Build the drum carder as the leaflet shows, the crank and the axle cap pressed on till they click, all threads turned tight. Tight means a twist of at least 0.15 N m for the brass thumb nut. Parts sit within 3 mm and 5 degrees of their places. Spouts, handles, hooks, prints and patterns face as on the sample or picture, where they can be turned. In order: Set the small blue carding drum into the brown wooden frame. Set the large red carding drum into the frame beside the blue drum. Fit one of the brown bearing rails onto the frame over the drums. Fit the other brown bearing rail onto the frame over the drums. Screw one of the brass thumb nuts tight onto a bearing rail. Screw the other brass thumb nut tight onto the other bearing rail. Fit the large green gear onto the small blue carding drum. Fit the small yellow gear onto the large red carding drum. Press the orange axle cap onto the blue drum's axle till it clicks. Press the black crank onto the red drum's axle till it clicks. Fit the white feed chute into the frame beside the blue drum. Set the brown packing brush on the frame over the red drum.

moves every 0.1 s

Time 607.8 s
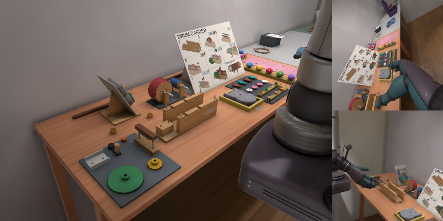C531 R612567442425535557567536565096t515488623i521606624m504606625r487607622l472604602e581476364

hold
B505499500
B518498500
B532496500
B539495500
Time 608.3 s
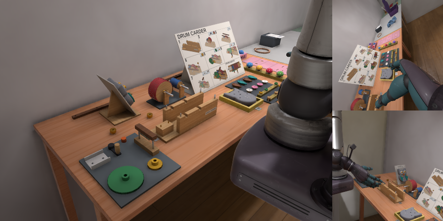C531 R606567448425535557567536565096t515488623i521606624m504606625r487607622l472604602e577476369

B533496499
B517498499
hold
hold
hold
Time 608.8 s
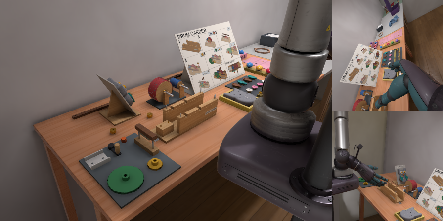C531 R602567453425535557567536565096t515488623i521606624m504606625r487607622l472604602e571476376

hold
hold
hold
hold
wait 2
Ri501500500r500494501l500499500
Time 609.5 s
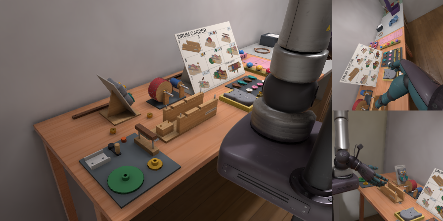C531 R602567453425535557567536565096t515488623i521606624m504606625r487606622l472604602e571476375

Ri502500500m501500500r500467498l502482507
Rm502500500r502439474l505451500
Rm502500500r502446453l507438474
Ri501500500r504472453l505458452
Rl503486463
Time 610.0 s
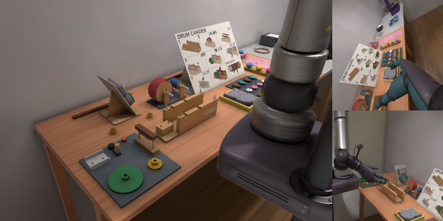C531 R602567453425535557567536565096t515488623i523605624m506606625r490540574l478537570e571476375

Rl500502483
Rl500501496
R499497501t500510501i500486501m500489500r500501496l501500497
R497490502501499499500t500512501i500485501m500488500
R490486508505497495500t500514501i500488500m500488500
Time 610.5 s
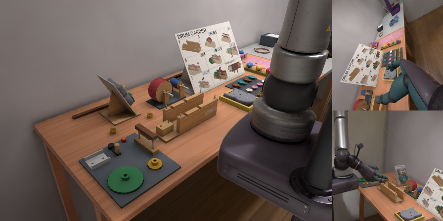C531 R601565454425535557567535566080t515498624i524591626m506596625r490540567l479539560e570477374

R477488517511493487500t500512500i500489500m500488500l500500499
R465497526517489480500t500512500i500489500m500488500
R458507531522485474500t500510500i500495500m500489500
R456515532524483472500t500504500i500496500m500495500
R458519532526482470500t500503500i500498500m500497500
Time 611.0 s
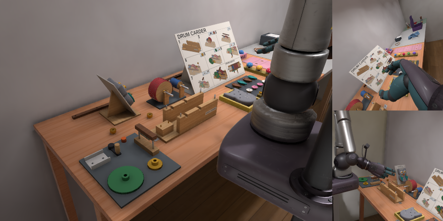C531 R588565463427543553559500581054t515512624i524581626m506581625r490540566l479539560e572476377

R460520531526481470500t500506500i500496500m500497500r500500499
R462520529526479470500t500502500i500499500m500499500r500499500
R463520527525478471500r500500501
R464520526525477471500i500501500r500500501
R464520526525476472500
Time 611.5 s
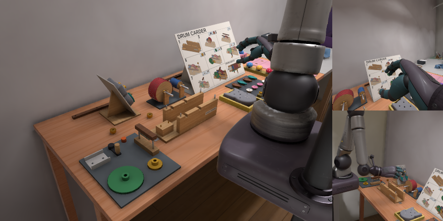C531 R572574476432554549521450584049t515515624i524579626m506580625r490540566l479539560e583481405

R465519525524475472500e510521550
R466519525523474473500e505520543
R466519524523473473500e501519537
R466519524522471474500
R466519524522471474500
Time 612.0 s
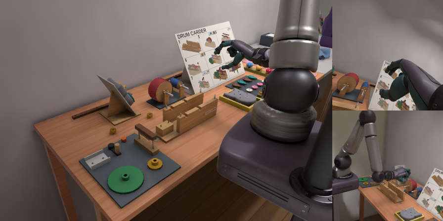C531 R555584488438566544461427556050t515515624i524579626m506580625r490540567l479539560e584489424

R466519524521470475500
R466520524520470475500
R465520525519469476500
R465520525519468476500
R464521525519467477500
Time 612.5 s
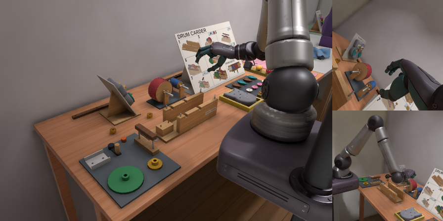C531 R541593498446575537421439507050t515515624i524579626m506580625r490540567l479539560e578496435

R463522526518466478500
R462524527517466478500
R460525528516465479500
R459526529515466480500
R460527528514468482500
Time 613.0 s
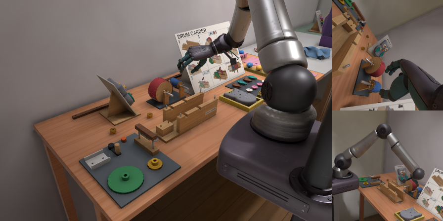C531 R524604510453583530417471452050t515515624i524579626m506580625r490540567l479539560e566507446

R466526524511474485500e467537522
R475523517508482490500
R485517510504490495500
R493509504502496498500
R498503501
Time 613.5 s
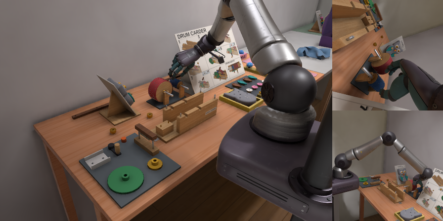C531 R516613517457586528427485433050t515515624i524579626m506580625r490540567l479539560e557519453

hold
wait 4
R501498498
hold
hold
hold
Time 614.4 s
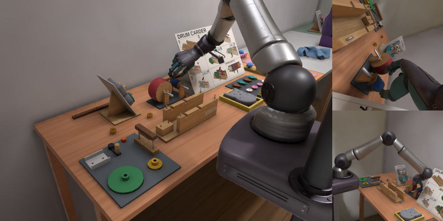C531 R516612516457586528427485433050t515515624i524579626m506580625r490540567l479539560e557519452

R502504498
R502509498
R501516499
R500520500501500500500
R499520501
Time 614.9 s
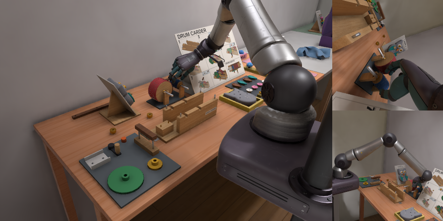C531 R516618516457586528427485433050t515515624i524579626m506580625r490540567l479539560e557521454

R499516500
R499508500
hold
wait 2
R500500499t500505500i500495500m500495500
hold
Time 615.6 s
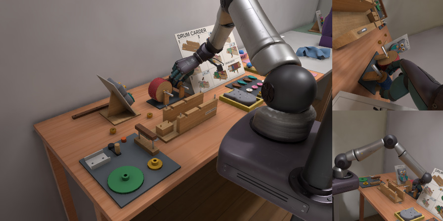C531 R516621517457586529427485433048t515516625i524578626m506579625r490540567l479539560e557524455

R500501499t500505500i500495500m500495500
R500500499t500504500i500499500m500495500
Rt500499500m500495500
Rt500504499i500497499m500498499r500500499
Rt501513498i499493499m500495498r500500497l500501498
R500499499t502521495i499490498m500493497l501500497
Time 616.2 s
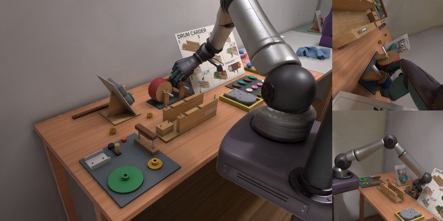C531 R516622517457586529427485433041t515518624i524574625m506573625r490540566l479539559e557524456

R500493499t502521495m500492497r500500497l501501497
R500485499t502521495i499489498m500491497r500500497l501501497
R500473498r500500497
R500463495r500500497l500500498
R500454484r500500497l500500498e497466478
